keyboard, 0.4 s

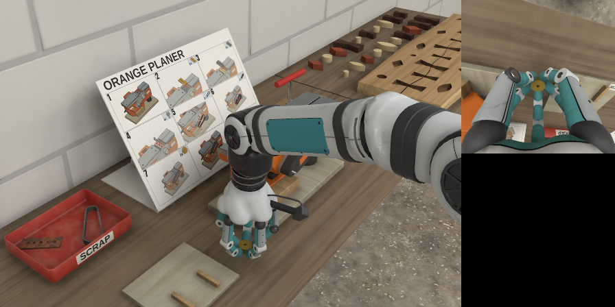R 24 658 700, -3 100 2, -99 -2 -16, 20, tips 0 -18 146, 17 -6 146, 10 15 147, -11 14 147, -18 -5 146. Base. Camera 698, 0 54 84, 100 0 0

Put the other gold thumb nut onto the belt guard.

> d36 r28 w18 i11 e9 j17 x15
